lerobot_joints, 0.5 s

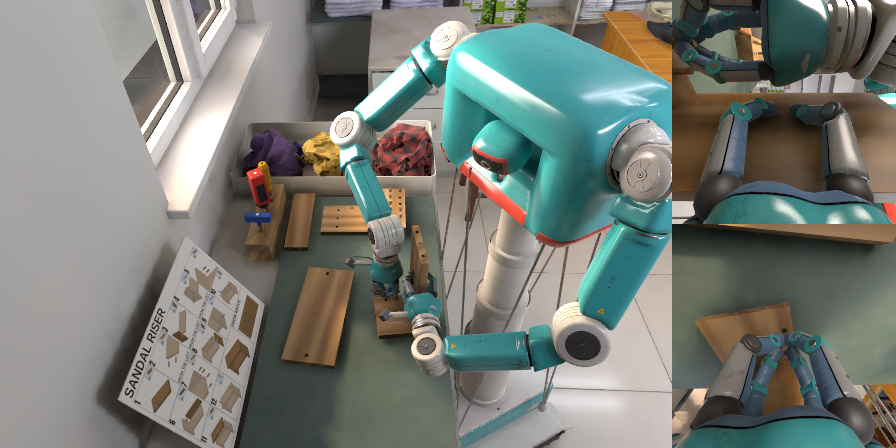R joints 50 23 -84 91 -127 75 69, 337 -73 62, -1 0 -100, -97 -23 1, 3, tips 0 -8 123, 7 0 123, 0 9 123, -9 0 123. L joints 21 15 -43 65 -61 79 -64, 287 -8 153, -43 -90 -1, 63 -30 71, 19, tips 0 19 122, 20 0 123, 0 -14 122, -13 0 122. Torso joints 632. Base. Camera 755 663 1090, -27 -68 -68, -90 43 -7
{"right_j1.pos": 50.4, "right_j2.pos": 22.8, "right_j3.pos": -83.9, "right_j4.pos": 91.1, "right_j5.pos": -126.9, "right_j6.pos": 74.9, "right_j7.pos": 69.3, "right_grip.pos": 2, "right_thumb_x.pos": 0.0, "right_thumb_y.pos": -7.6, "right_thumb_z.pos": 122.7, "right_index_x.pos": 7.5, "right_index_y.pos": 0.0, "right_index_z.pos": 123.2, "right_middle_x.pos": 0.0, "right_middle_y.pos": 8.7, "right_middle_z.pos": 122.9, "right_ring_x.pos": -8.7, "right_ring_y.pos": 0.0, "right_ring_z.pos": 123.0, "left_j1.pos": 20.8, "left_j2.pos": 14.8, "left_j3.pos": -43.2, "left_j4.pos": 65.3, "left_j5.pos": -60.5, "left_j6.pos": 78.6, "left_j7.pos": -64.1, "left_grip.pos": 15, "left_thumb_x.pos": 0.0, "left_thumb_y.pos": 18.5, "left_thumb_z.pos": 121.7, "left_index_x.pos": 19.6, "left_index_y.pos": 0.0, "left_index_z.pos": 122.5, "left_middle_x.pos": 0.0, "left_middle_y.pos": -13.6, "left_middle_z.pos": 121.9, "left_ring_x.pos": -13.3, "left_ring_y.pos": 0.0, "left_ring_z.pos": 122.0, "t1.pos": 631.6, "forward.pos": 0.0, "left.pos": 0.0, "turn_left.pos": 0.0}

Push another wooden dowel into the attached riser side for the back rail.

{"right_j1.pos": 49.5, "right_j2.pos": 22.1, "right_j3.pos": -84.5, "right_j4.pos": 89.1, "right_j5.pos": -127.7, "right_j6.pos": 73.6, "right_j7.pos": 68.5, "right_grip.pos": 0, "right_thumb_x.pos": 0.0, "right_thumb_y.pos": 1.8, "right_thumb_z.pos": 117.6, "right_index_x.pos": -6.5, "right_index_y.pos": -1.0, "right_index_z.pos": 115.2, "right_middle_x.pos": -1.0, "right_middle_y.pos": -4.3, "right_middle_z.pos": 115.0, "right_ring_x.pos": 5.3, "right_ring_y.pos": -1.0, "right_ring_z.pos": 115.0, "left_j1.pos": 20.8, "left_j2.pos": 14.9, "left_j3.pos": -43.4, "left_j4.pos": 65.2, "left_j5.pos": -60.9, "left_j6.pos": 78.3, "left_j7.pos": -63.9, "left_grip.pos": 3, "left_thumb_x.pos": 1.0, "left_thumb_y.pos": -7.4, "left_thumb_z.pos": 104.7, "left_index_x.pos": -22.4, "left_index_y.pos": -2.0, "left_index_z.pos": 80.5, "left_middle_x.pos": 5.0, "left_middle_y.pos": 26.4, "left_middle_z.pos": 83.9, "left_ring_x.pos": 22.7, "left_ring_y.pos": -3.0, "left_ring_z.pos": 87.9, "t1.pos": 631.5, "forward.pos": 0.0, "left.pos": 0.0, "turn_left.pos": 0.0}
